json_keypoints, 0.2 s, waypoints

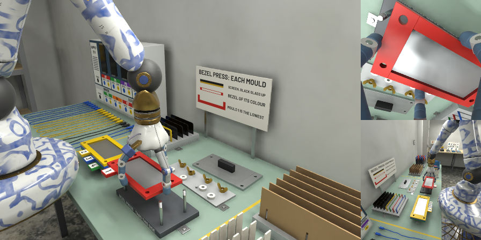R 353 -200 102, 0 0 -100, -9 100 0, 112, tips 0 -63 148, 57 30 147, -57 31 147. Base. Camera 96 -732 473, 51 78 -35, 83 -55 -2
{"arm": {"points": [353.2, -200.6, 222.2, 358.7, -266.0, 102.0, 347.3, -134.4, 102.5], "thumb": [0.0, -62.9, 147.9], "index": [57.1, 30.4, 147.1], "middle": [-57.0, 30.5, 147.1]}, "base": [0.0, 0.0, 0.000]}

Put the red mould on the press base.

{"arm": {"points": [370.9, -223.0, 219.0, 375.5, -280.9, 98.7, 366.1, -164.0, 99.3], "thumb": [0.0, -50.5, 148.4], "index": [30.1, 20.0, 147.0], "middle": [-29.0, 20.5, 146.1]}, "base": [0.3, 0.2, 0.000]}
